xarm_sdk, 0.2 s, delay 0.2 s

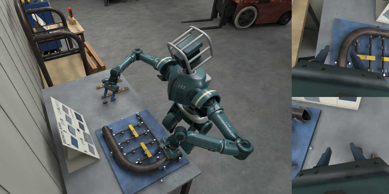R 491 -331 95, 50 26 -83, 46 -89 0, 60. L 454 329 151, 55 -6 -83, -10 -100 1, 68. Base. Camera 766 785 1100, -35 -66 -67, -87 49 -1
right.set_servo_cartesian([491.5, -331.2, 94.8, -179.8, -34.0, 27.2])
right.set_gripper_position(462)
left.set_servo_cartesian([453.5, 328.7, 151.0, 179.0, -33.8, -5.0])
left.set_gripper_position(522)
base.move(0.0, 0.0, 0.0)

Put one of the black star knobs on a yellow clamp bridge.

right.set_servo_cartesian([498.3, -391.6, 66.9, -180.1, -34.6, 15.9])
left.set_servo_cartesian([453.6, 328.7, 150.9, 179.1, -33.8, -5.0])
base.move(0.0, -0.1, 0.0)
